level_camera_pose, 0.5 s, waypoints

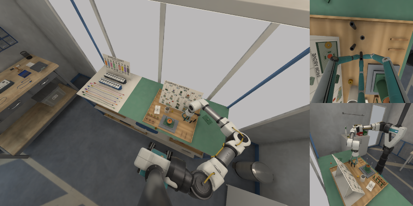R 325 1060 387, 0 100 -1, -78 -1 -62, 9, tips 0 -12 200, 10 6 200, -8 5 201. Base. Camera 1136, 0 88 48, 100 0 0
R581765347500600499422499438009t500500500i500500500m500500500 B500500500

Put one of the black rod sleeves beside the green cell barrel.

R581759347500600499422499438000t500508497i489493495m511494495
